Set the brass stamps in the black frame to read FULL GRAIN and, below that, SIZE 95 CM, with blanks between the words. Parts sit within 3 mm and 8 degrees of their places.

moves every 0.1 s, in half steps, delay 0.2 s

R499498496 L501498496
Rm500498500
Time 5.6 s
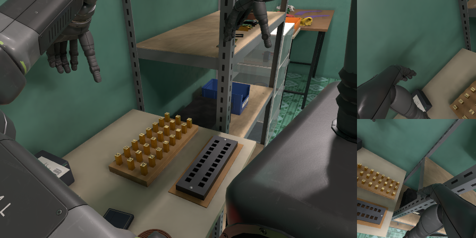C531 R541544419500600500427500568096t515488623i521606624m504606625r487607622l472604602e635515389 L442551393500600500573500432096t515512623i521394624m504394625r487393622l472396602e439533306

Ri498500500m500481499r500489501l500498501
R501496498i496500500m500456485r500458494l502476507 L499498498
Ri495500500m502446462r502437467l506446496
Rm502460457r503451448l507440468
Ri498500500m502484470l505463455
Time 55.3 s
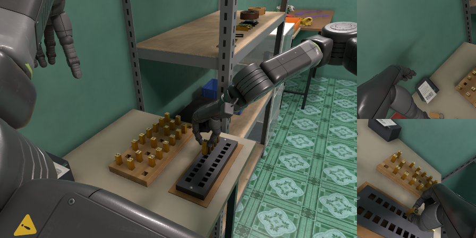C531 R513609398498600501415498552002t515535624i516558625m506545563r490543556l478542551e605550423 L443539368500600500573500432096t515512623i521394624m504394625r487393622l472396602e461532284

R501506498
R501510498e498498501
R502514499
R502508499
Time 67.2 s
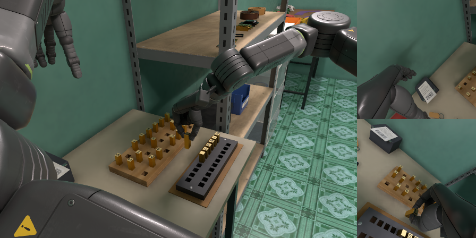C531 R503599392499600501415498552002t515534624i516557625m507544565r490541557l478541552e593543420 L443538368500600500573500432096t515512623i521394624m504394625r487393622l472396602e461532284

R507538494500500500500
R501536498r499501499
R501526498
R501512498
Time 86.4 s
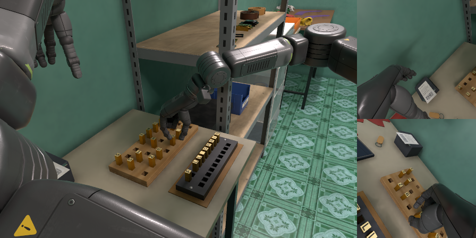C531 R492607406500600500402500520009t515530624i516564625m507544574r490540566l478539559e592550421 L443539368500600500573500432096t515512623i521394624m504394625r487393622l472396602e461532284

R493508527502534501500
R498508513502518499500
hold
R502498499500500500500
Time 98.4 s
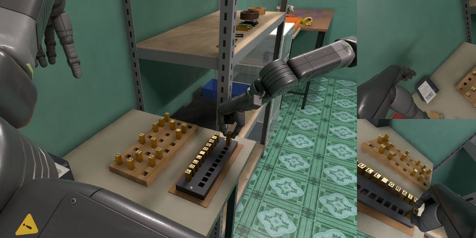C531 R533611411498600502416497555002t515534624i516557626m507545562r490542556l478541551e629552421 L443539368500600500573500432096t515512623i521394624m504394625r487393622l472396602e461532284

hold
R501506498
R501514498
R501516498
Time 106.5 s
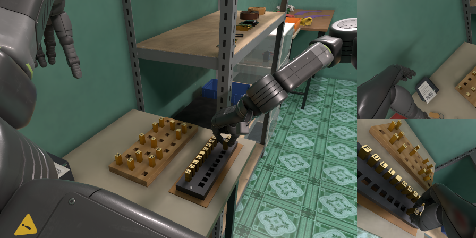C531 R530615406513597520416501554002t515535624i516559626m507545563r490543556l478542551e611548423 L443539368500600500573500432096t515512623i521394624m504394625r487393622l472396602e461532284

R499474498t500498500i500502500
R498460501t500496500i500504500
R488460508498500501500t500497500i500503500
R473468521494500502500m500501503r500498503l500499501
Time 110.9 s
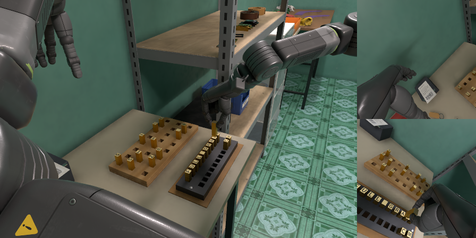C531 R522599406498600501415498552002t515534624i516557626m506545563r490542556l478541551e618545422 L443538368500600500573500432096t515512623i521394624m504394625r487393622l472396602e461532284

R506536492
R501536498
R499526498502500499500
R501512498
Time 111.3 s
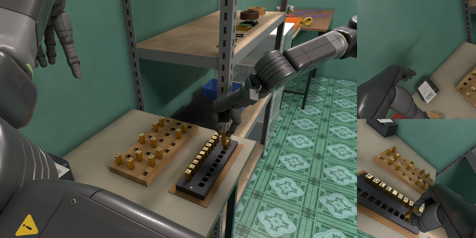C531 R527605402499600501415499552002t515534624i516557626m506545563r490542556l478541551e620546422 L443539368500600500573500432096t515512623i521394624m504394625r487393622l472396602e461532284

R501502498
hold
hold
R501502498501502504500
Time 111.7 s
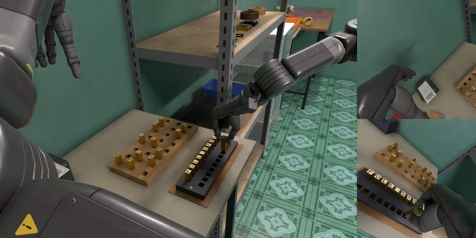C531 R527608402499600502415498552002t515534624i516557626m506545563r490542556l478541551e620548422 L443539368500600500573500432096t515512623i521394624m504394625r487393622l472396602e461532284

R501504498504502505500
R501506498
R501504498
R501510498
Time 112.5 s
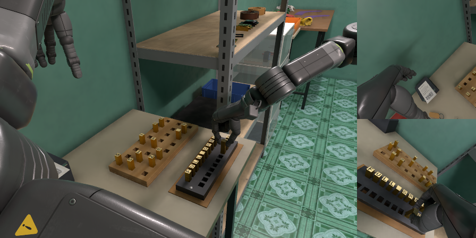C531 R527612402497600503415496553002t515534624i516557626m506545563r490542556l478541551e620550423 L443539368500600500573500432096t515512623i521394624m504394625r487393622l472396602e461532284

hold
R501506498
R501514498
R501514498
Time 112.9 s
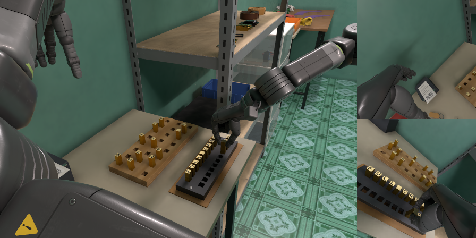C531 R527612402497600503415496553002t515534624i516557626m506545563r490542556l478541551e620551423 L443539368500600500573500432096t515512623i521394624m504394625r487393622l472396602e461532284

R499508498t501508498i501492497
Rt500503499i500497499
R501496498t500499500i500501500
Rt500499500i500501500
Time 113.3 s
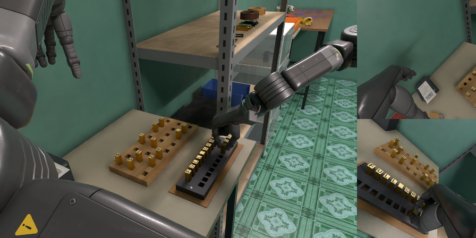C531 R527615402497600503415496553002t515534624i516558626m506545563r490542556l478541551e619552423 L443539368500600500573500432096t515512623i521394624m504394625r487393622l472396602e461532284

R499490498t500498500i500502500
R499476498t500498500i500502500e498484499
R498460499t500497500i499503500e502476499
R484458496i499504500m500500502r500498502l500499502e483476499
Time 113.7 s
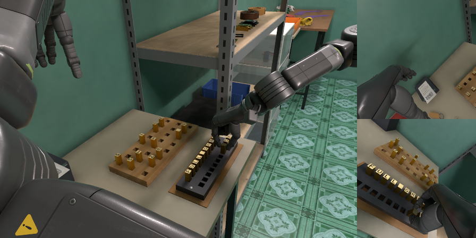C531 R527614402497600503415496553005t515532624i516560626m506545563r490542556l478541551e619552423 L443539368500600500573500432096t515512623i521394624m504394625r487393622l472396602e461532284

R463468494t500499500m500499507r500498506l500499503
R435480492m500499505
R411490489499498498500m500499507l501499505
R394496486m500500505r500500502
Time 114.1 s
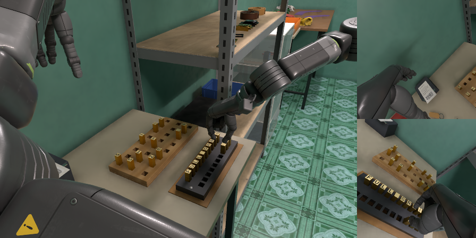C531 R522607401497600503415496553009t515530624i515564626m506544567r490540560l478540554e616548423 L443538368500600500573500432096t515512623i521394624m504394625r487393622l472396602e461532284

R385498486m500500505r500500502l501499504e387492484
R383498487498500501500r500500502l500500502
R381496485498500501500r500500502
R383498485498498499500r500500502l500500501
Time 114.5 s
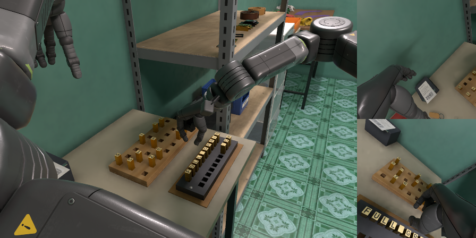C531 R504607399498600503415497552009t515530624i515564626m507544573r490540563l479539558e596546421 L442539368500600500573500432096t515512623i521394624m504394625r487393622l472396602e461532284

R383496487
R383498487e399506447
R384498489500500500500
R392496488
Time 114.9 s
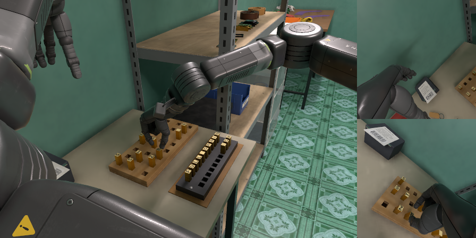C531 R476607396500600501414500551009t515530624i515564626m507544574r490540566l479539560e574547413 L442539368500600500573500432096t515512623i521394624m504394625r487393622l472396602e461532284

R408498492500498500500
R434504495
R458508498
R481506499
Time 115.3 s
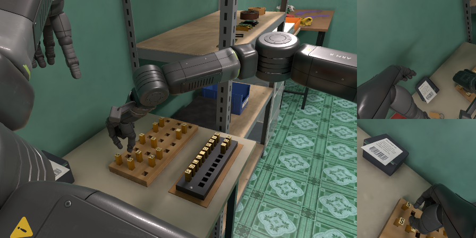C531 R455607393501600500414501550009t515530624i515564626m507544574r490540566l479539560e555550400 L442539367500600500573500432096t515512623i521394624m504394625r487393622l472396602e461532284

hold
hold
hold
hold
hold
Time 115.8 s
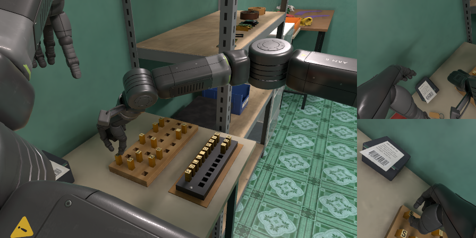C531 R451608393500600500414500550009t515530624i515564626m507544574r490540566l479539560e550552395 L442539367500600500573500432096t515512623i521394624m504394625r487393622l472396602e461532284

R504498501
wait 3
R502512501
R502528501t500501501i500496500
R504532501t500504501i501494500
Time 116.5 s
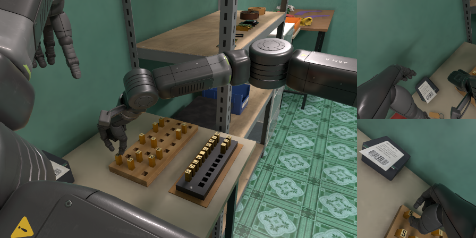C531 R451608393500600500414500550009t515530624i515564626m507544574r490540566l479539560e551552396 L442539367500600500573500432096t515512623i521394624m504394625r487393622l472396602e461532284

R504522501t500504500i501493500
R502510501t500506500i501493500
Rt500504500i500496500
R504502499t501505499i501495498
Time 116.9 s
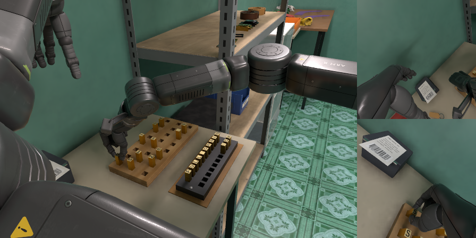C531 R451614393500600500414500550004t515532625i516559626m507544574r490540566l479539560e551555396 L442539368500600500573500432096t515512623i521394624m504394625r487393622l472396602e461532284

R504500499t501509497i501491496m500500497r500500498l500500498
R502492499498500501500t501512495i502488495r500500497l501500497
R502476499m500500497r500500497e498484499
R502454501m500500497r500500497l501501497
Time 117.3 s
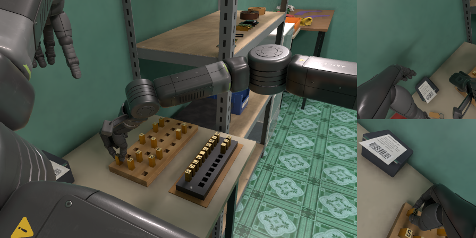C531 R451614393500600500414500550002t515534625i516557626m507544573r490540565l479539559e551556396 L442539367500600500573500432096t515512623i521394624m504394625r487393622l472396602e461532284

R506440500m500500497r500500497
R521440500m500500497r500500497l500500498
R540448501m500500497r500500497l500500498
R566462503500502500500
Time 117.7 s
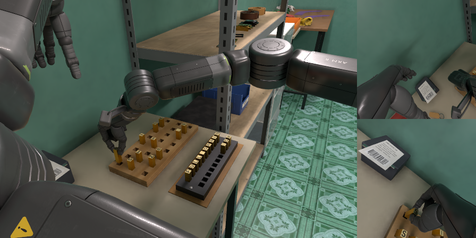C531 R451607393500600500414500550002t515534624i516557625m507544569r490540561l479540555e551551396 L442539367500600500573500432096t515512623i521394624m504394625r487393622l472396602e461532284

R587474505t502511497m500500497r500501498l500501498
R606488506e582478559
R616494505502500499500m500500497r500501498l500501498e590480557
R620498504e594486551
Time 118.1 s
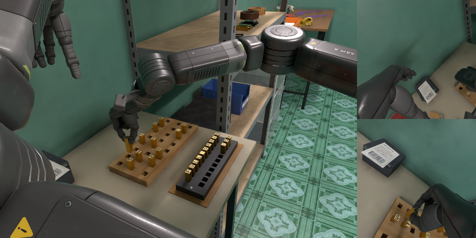C531 R463600394500600500414500551002t515534624i516557625m507544566r490540558l479540553e561546405 L442539368500600500573500432096t515512623i521394624m504394625r487393622l472396602e461532284

R618498505500502500500e595492545
R616498505m500501499r499502499l500501499e597494538
R616500505e597500532
R618498505500500500500e604498526
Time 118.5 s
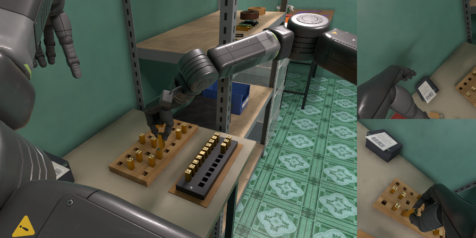C531 R486599395499600501414499551002t515534624i516557625m507544563r490541556l478541551e580542415 L443538368500600500573500432096t515512623i521394624m504394625r487393622l472396602e461532284

R616500503
R605498502
R592500502501502498500
R568508503
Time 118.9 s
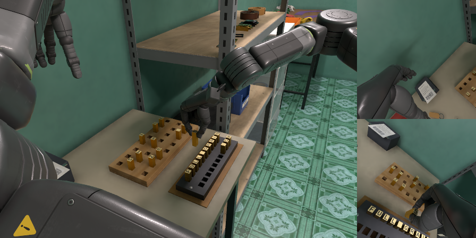C531 R509599397498600501415498552002t515534624i516557625m507545562r490543556l478542551e601542421 L443539368500600500573500432096t515512623i521394624m504394625r487393622l472396602e461532284

R546516501
R523530500
R508536500
R501534498
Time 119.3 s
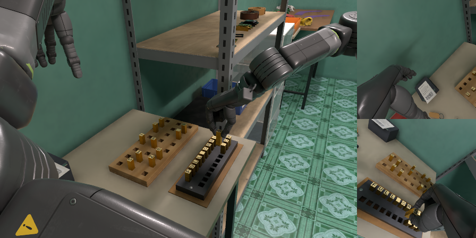C531 R524601397499600502415498553002t515534624i516557625m507545562r490543556l478542551e614544422 L443539368500600500573500432096t515512623i521394624m504394625r487393622l472396602e461532284

R501526498
hold
hold
R499496498
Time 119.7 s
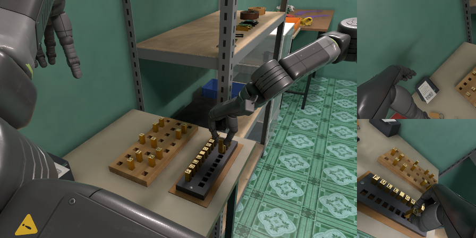C531 R525607398499600502415498553002t515534624i516557625m507545562r490543556l478542551e615548423 L443539368500600500573500432096t515512623i521394624m504394625r487393622l472396602e461532284

hold
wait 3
R499498496
hold
hold
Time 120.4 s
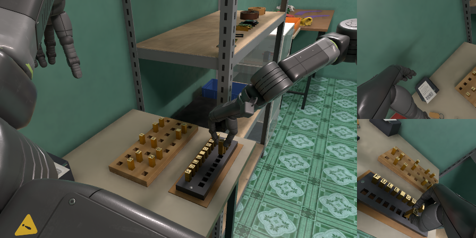C531 R525608397499600502415499553002t515534624i516557625m507545562r490543556l478542551e615549423 L443539368500600500573500432096t515512623i521394624m504394625r487393622l472396602e461532284

hold
R501502498501500502500
R501506498
R501514498e498502501
R499516498502498499500
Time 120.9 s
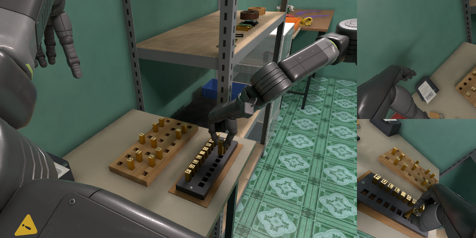C531 R524609397499600502415498553002t515534624i516557625m507545562r490543556l478542551e614549423 L443539368500600500573500432096t515512623i521394624m504394625r487393622l472396602e461532284

R499510498
hold
R502498499
hold
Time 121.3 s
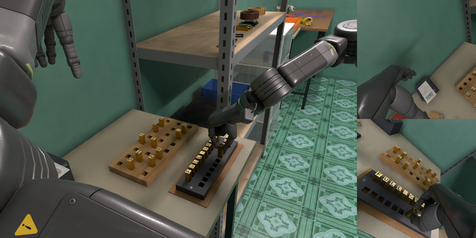C531 R524612397499600503415498552002t515534624i516557625m507545562r490543556l478542551e614549423 L443539368500600500573500432096t515512623i521394624m504394625r487393622l472396602e461532284

hold
R501506498
R499514498
R499514498
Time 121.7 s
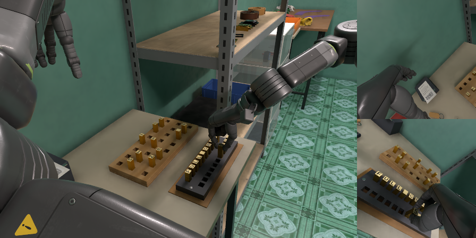C531 R524612397499600503415498552002t515534624i516557625m507545562r490543556l478542551e614550423 L443539368500600500573500432096t515512623i521394624m504394625r487393622l472396602e461532284

R500508500t501509498i502492497
R502500499t500503499i500497499
Rt500499500i500501500
R501494498
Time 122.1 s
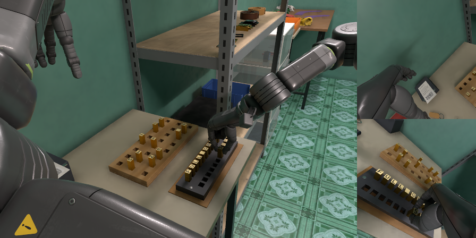C531 R524614397499600503415498552002t515534624i516557625m507545562r490543556l478542551e613551423 L443539368500600500573500432096t515512623i521394624m504394625r487393622l472396602e461532284

R501490498t500498500i500502500
R501476498t500498500i499502500
R500460500t500496500i499504500
R492458509t500498500i499504500m500500501r500500501l500500501
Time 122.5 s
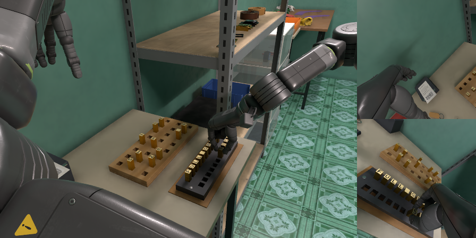C531 R524614397499600503415498552005t515532624i516559626m507545562r490543556l478542551e614551423 L443539368500600500573500432096t515512623i521394624m504394625r487393622l472396602e461532284

R482468522m500499505r500499504l500498504
R468482541t500501500i500502500m500499504l501497504e485488498
R456492555498500501500m499499507r500498506l501499503e481492499
R448498565498498499500r500500504l500500502e477496500
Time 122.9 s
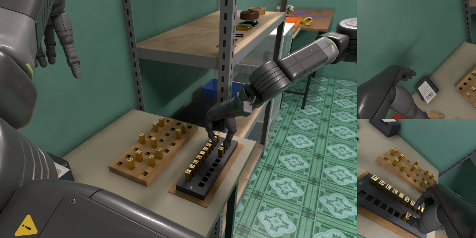C531 R523607399499600503415498552010t515529624i515563626m507545564r490542557l478542552e614548423 L443538368500600500573500432096t515512623i521394624m504394625r487393622l472396602e461532284

R446498570m500501504r500500503l500500502e468498499
R443498575m500500502r500500502
R443498575498500501500m500500502r500500502l500500502
R449498567m500500502r500500502
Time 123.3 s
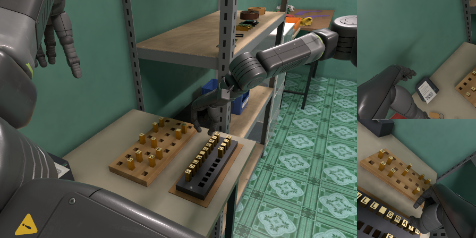C531 R513607412500600501414499551010t515530624i515564626m506544571r490541563l478540556e609547423 L443539368500600500573500432096t515512623i521394624m504394625r487393622l472396602e461532284

R456498557500498500500m500500502l501500502
R466502541r500499501
R479508527m500500501r500499501
R491506513l500499501
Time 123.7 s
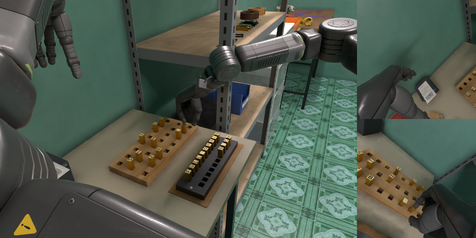C531 R503607425500600500414500551009t515530624i515564626m506544573r490541565l478540558e602548422 L443539368500600500573500432096t515512623i521394624m504394625r487393622l472396602e461532284

hold
hold
hold
hold
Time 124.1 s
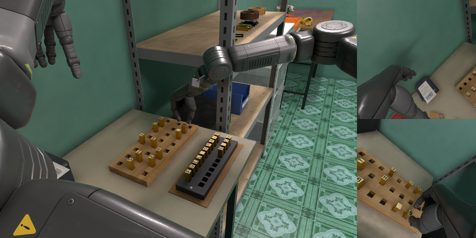C531 R499608430500600500414500550009t515530624i515564626m506544574r490540566l478539560e599549422 L443539368500600500573500432096t515512623i521394624m504394625r487393622l472396602e461532284

R501514498
R501528498t500503500i500496500e494508500
R501532498t500505500i500494500
R499520498t500505500i500494500
R501510498t500505500i501494500
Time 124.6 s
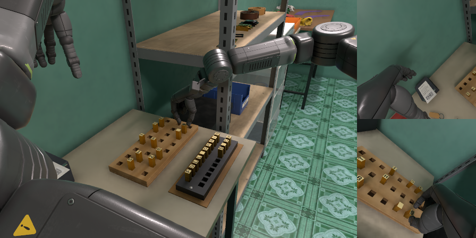C531 R499611430500600500414500550008t515530624i515564626m506544574r490540566l478539560e599550422 L443539368500600500573500432096t515512623i521394624m504394625r487393622l472396602e461532284

R501504498t500501499i500497499
R502502499t501505498i501493497m500500499r500500499l501500499
Rt501510497i502490496m500500497r500500497l501500497
R501490498t501512496i502489496
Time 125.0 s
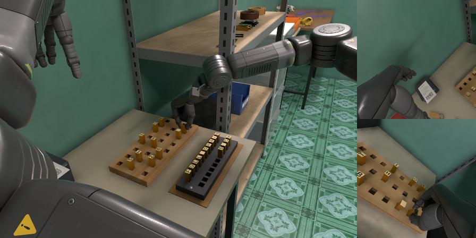C531 R499614430500600500414500550003t515534625i516559626m506544574r490540566l478539560e598551422 L443539368500600500573500432096t515512623i521394624m504394625r487393622l472396602e461532284

R501476498m500500497r500500497l501500497
R501456498m500500497r500500497l501501497
R503442497m500500497r500500497
R508440485
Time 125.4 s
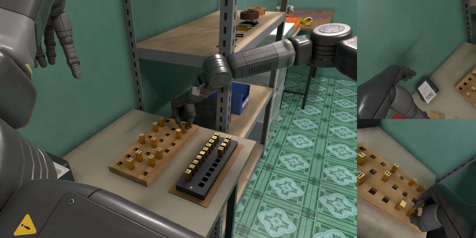C531 R499614430500600500414500550001t515534624i516558625m506544571r490540563l479539557e598551422 L443539368500600500573500432096t515512623i521394624m504394625r487393622l472396602e461532284

R517446472m500500497r500501497l500500498
R529462450e521478500
R539476436500502500500e527478500
R548488421t502511497m500500497r500501498l500501498e532486501
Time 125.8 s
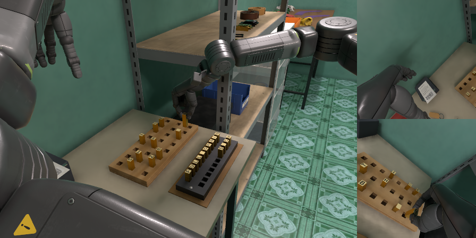C531 R500602427500600500414500550001t515535624i516558625m507544568r490540560l479540554e601546422 L443539368500600500573500432096t515512623i521394624m504394625r487393622l472396602e461532284

R552494416500502500500e527492500
R553498411e525496501
R552500416500502500500m500501498r499501499l500501499e519498501
R547498419e513496500
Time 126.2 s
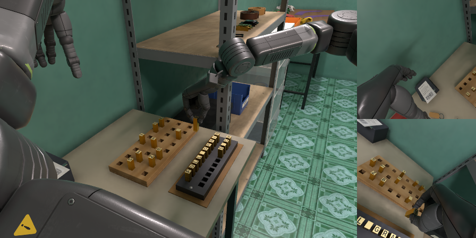C531 R508599415500600501414499551001t515534624i516558625m507544565r490541557l479540552e607543422 L443538368500600500573500432096t515512623i521394624m504394625r487393622l472396602e461532284

R542498431502502499500e506492500
R530506447502500499500
R520516463500500500500
R511530480
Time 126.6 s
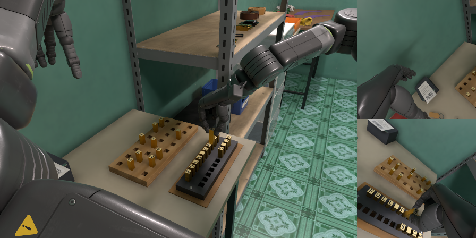C531 R519599397499600501415498553002t515534624i516558625m507545562r490542556l478542551e610542422 L443539368500600500573500432096t515512623i521394624m504394625r487393622l472396602e461532284

R504536493
R501534498
R500526500
hold
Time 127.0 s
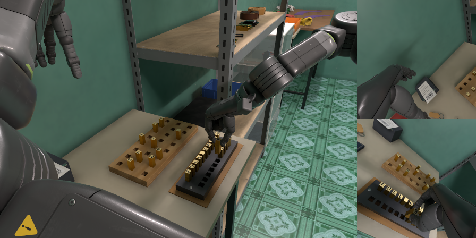C531 R522604393499600502415498553002t515534624i516558625m507545562r490542556l478542551e609545422 L443539368500600500573500432096t515512623i521394624m504394625r487393622l472396602e461532284

hold
R501498498
hold
hold
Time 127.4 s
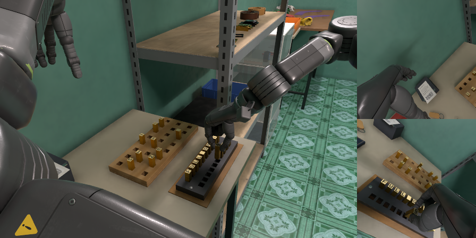C531 R522608393499600501415498553002t515534624i516558625m507545562r490542556l478542551e609547423 L443539368500600500573500432096t515512623i521394624m504394625r487393622l472396602e461532284

hold
R500504500499502498500
R500510500499504498500
R500516500499504498500
R501516498
R501510498
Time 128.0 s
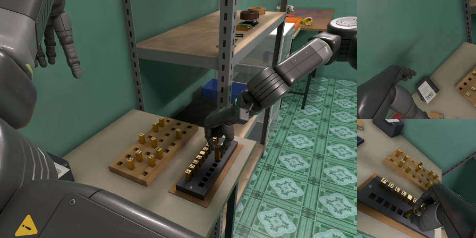C531 R522610393500600501416499554002t515534624i516558625m507545562r490542556l478542551e608547423 L443539368500600500573500432096t515512623i521394624m504394625r487393622l472396602e461532284

hold
hold
R499506498
R500514500
R502516499
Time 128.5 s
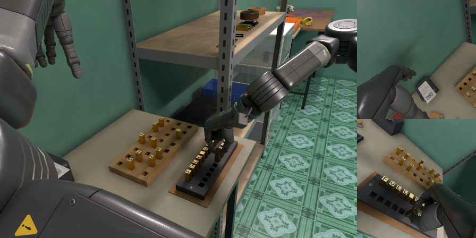C531 R522612393500600501416500554002t515534624i516558625m507545562r490542556l478542551e607549423 L443539368500600500573500432096t515512623i521394624m504394625r487393622l472396602e461532284

R502508499t501508498i501492498r500501500
Rt500503499i500497499
R501498498t500499500i500501500r500499500
R501496498t500499500i500501500r500499500
